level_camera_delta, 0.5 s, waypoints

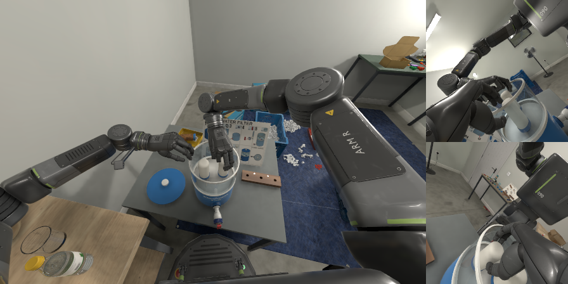R 47 462 304, 5 98 -20, 27 -20 -94, 47, tips 15 15 125, 24 77 126, 6 77 126, -10 43 60, -22 40 53. L -98 435 301, 64 77 -2, -77 64 2, 27, tips 15 -24 125, 24 -65 126, 6 -68 126, -10 -40 66, -21 -39 59. Base. Head -4 46. Camera 698, 0 76 66, 100 0 0

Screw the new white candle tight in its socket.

R498499501501376499498t500501500i500500500m500500500r500498506l501500506 L509517499500501500479t500490500i499513500m500511500r500500499l500500500 B500500500
